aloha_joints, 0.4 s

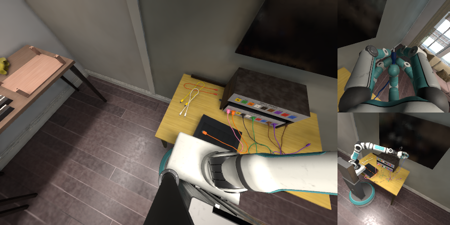R joints 64 17 81 121 -2 -4, 407 -718 1438, 41 -90 -17, -85 -30 -44, 21, tips 0 -24 146, 23 -8 147, 8 8 143, 12 -17 93, -10 -6 143. Torso joints 714. Base. Camera -3 206 1638, 39 16 -91, 37 -93 0
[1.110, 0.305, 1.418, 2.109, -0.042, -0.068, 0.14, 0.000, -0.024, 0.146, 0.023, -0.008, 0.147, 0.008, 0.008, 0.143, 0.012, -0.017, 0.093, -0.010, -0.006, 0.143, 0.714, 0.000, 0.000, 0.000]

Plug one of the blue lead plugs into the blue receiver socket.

[1.123, 0.322, 1.427, 2.083, -0.002, -0.049, 0.04, 0.000, -0.024, 0.146, 0.023, -0.008, 0.147, -0.003, -0.001, 0.135, 0.012, -0.017, 0.094, 0.002, 0.002, 0.134, 0.714, 0.000, 0.000, 0.000]
